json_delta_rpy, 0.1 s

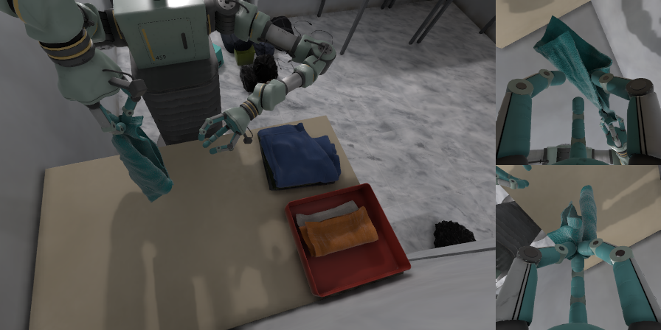R 551 -118 493, 8 0 -100, 42 -91 3, 4, tips 0 -13 144, 10 2 143, -7 3 143. L 498 47 260, 42 -89 -17, 91 42 0, 39, tips 0 28 146, 24 -14 146, -24 -14 146. Base. Camera 890 29 897, -41 16 -90, 27 96 5

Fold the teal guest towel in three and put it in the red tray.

{"right": {"grip": 0.10}}
